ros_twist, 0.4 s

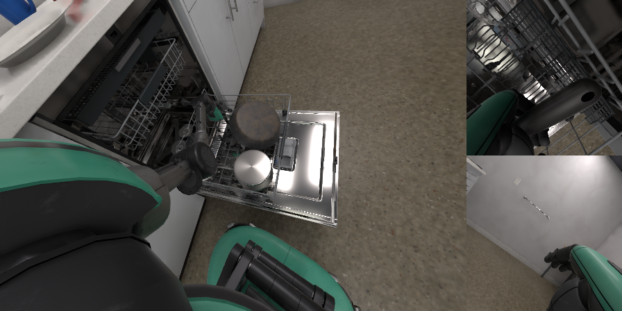R 673 -259 842, 57 11 -81, 79 19 58, 96, tips 15 -12 123, 22 106 124, 3 106 126, -13 106 122, -28 104 102. L 647 578 389, 85 28 -45, 45 4 89, 0, tips -4 -22 120, 20 -33 100, 5 -41 107, -10 -39 103, -23 -46 95. Base. Head 35 40. Camera 266 49 991, 24 44 -87, 50 -82 -27

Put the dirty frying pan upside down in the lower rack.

right_twist: {linear: {x: 0.000, y: 0.000, z: 0.000}, angular: {x: 0.00, y: 0.00, z: 0.00}}
right_gripper: {position: 0.096}
right_thumb: {thumb_x: 0.000, thumb_y: 0.000, thumb_z: 0.000}
right_index: {index_x: 0.000, index_y: 0.000, index_z: 0.000}
right_middle: {middle_x: 0.000, middle_y: 0.000, middle_z: 0.000}
right_ring: {ring_x: 0.000, ring_y: 0.000, ring_z: 0.000}
right_little: {little_x: 0.000, little_y: 0.000, little_z: 0.000}
left_twist: {linear: {x: -0.029, y: 0.001, z: -0.015}, angular: {x: -0.09, y: 0.57, z: 0.07}}
left_gripper: {position: 0.002}
left_thumb: {thumb_x: 0.000, thumb_y: 0.000, thumb_z: 0.000}
left_index: {index_x: 0.000, index_y: -0.004, index_z: 0.014}
left_middle: {middle_x: 0.000, middle_y: -0.005, middle_z: 0.014}
left_ring: {ring_x: -0.001, ring_y: -0.006, ring_z: 0.014}
left_little: {little_x: -0.004, little_y: -0.009, little_z: 0.014}
cmd_vel: {linear: {x: 0.000, y: 0.000}, angular: {z: 0.000}}
head: {pan: 0.00, tilt: 0.00}
